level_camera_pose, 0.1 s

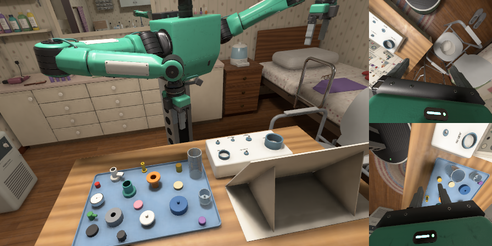R -51 383 611, 0 100 1, 58 1 -82, 39. L 506 165 824, 0 100 0, 78 0 62, 110. Base. Camera 579, -4 53 85, 100 8 0
R487596403500600501558501418039 L627541456500600500578500562110 B500500500

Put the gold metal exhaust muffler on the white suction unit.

R485610394500600500536500407039
